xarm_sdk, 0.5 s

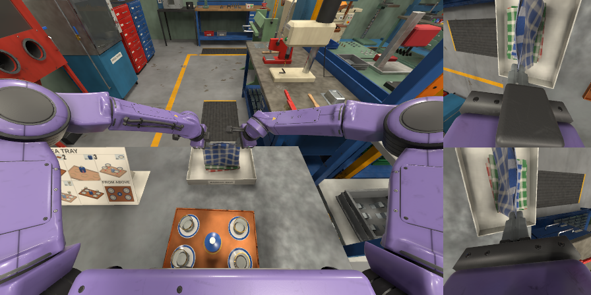R 592 -81 1017, 36 25 -90, 90 14 40, 3. L 588 73 1017, 37 -21 -91, -91 12 -40, 3. Base. Head 0 50. Camera 127 0 1542, 64 0 -77, 0 -100 0
right.set_servo_cartesian([592.0, -80.8, 1016.8, 155.8, -9.9, 103.2])
right.set_gripper_position(27)
left.set_servo_cartesian([588.3, 72.8, 1017.3, -156.3, -8.3, -100.9])
left.set_gripper_position(25)
base.move(0.0, 0.0, 0.0)
head.move(0.1, 50.0)

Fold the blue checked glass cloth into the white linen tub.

right.set_servo_cartesian([540.4, -81.3, 974.1, 161.8, -10.8, 102.1])
right.set_gripper_position(0)
left.set_servo_cartesian([539.8, 72.5, 974.1, -162.2, -9.3, -100.1])
left.set_gripper_position(0)
